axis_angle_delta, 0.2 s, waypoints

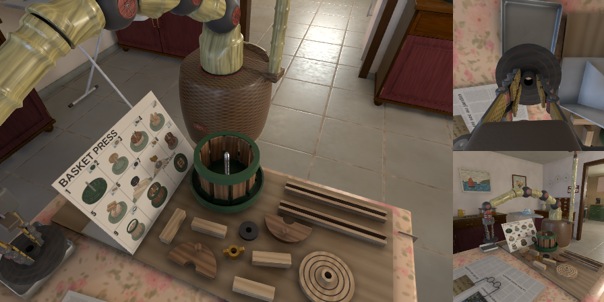R 849 -4 936, -2 0 -100, -98 -20 1, 29. Base. Camera 852 516 1519, -60 -36 -71, -52 86 0

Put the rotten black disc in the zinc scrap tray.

position: 0.1 -4.8 -2.3; rotation: -0.01 0.02 -1.00 5.0; gripper: 2.0
base: 0.0 0.0 0.0
